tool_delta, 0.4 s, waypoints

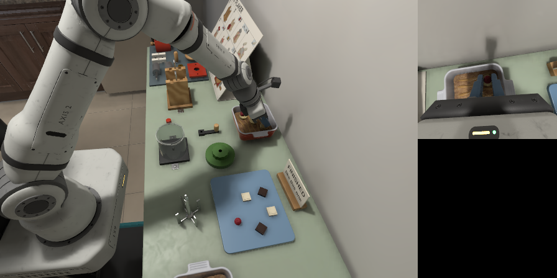R 192 566 548, 52 85 5, 9 1 -100, 19. Camera 626, -1 77 64, 100 1 0

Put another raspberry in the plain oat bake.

R498500503500499501499
